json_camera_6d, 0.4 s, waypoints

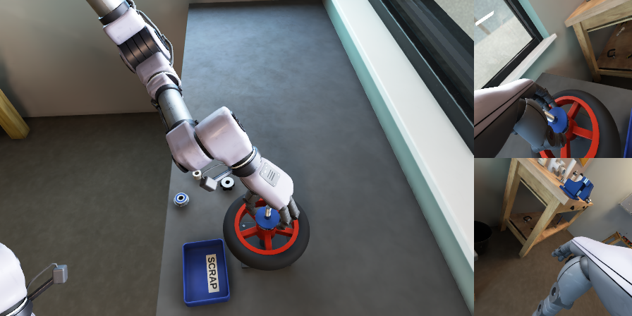R -312 366 551, 1 63 77, 34 73 -60, 96, tips 15 -12 123, 26 105 124, 5 106 125, -16 106 122, -40 102 103. L 65 124 664, 1 64 77, -91 -32 28, 47, tips 15 -15 124, 23 -77 125, 5 -77 125, -11 -40 62, -27 -37 56. Base. Camera 735, -1 -63 -77
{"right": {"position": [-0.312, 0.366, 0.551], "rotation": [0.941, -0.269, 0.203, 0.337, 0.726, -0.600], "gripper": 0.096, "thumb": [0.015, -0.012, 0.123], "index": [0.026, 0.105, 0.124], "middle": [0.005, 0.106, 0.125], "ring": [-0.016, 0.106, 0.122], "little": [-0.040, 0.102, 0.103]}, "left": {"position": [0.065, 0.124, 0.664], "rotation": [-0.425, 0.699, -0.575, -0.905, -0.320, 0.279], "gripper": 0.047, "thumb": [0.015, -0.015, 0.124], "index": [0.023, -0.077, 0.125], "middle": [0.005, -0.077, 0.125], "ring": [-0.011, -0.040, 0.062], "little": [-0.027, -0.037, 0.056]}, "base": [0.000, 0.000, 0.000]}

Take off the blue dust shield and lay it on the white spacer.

{"right": {"position": [-0.312, 0.366, 0.551], "rotation": [0.941, -0.269, 0.203, 0.337, 0.726, -0.600], "gripper": 0.096, "thumb": [0.015, -0.012, 0.123], "index": [0.026, 0.105, 0.124], "middle": [0.005, 0.106, 0.125], "ring": [-0.016, 0.106, 0.122], "little": [-0.040, 0.102, 0.103]}, "left": {"position": [0.064, 0.102, 0.638], "rotation": [-0.425, 0.700, -0.575, -0.905, -0.321, 0.279], "gripper": 0.033, "thumb": [0.015, -0.020, 0.124], "index": [0.023, -0.075, 0.125], "middle": [0.005, -0.075, 0.125], "ring": [-0.011, -0.041, 0.061], "little": [-0.027, -0.038, 0.055]}, "base": [0.000, 0.000, 0.000]}
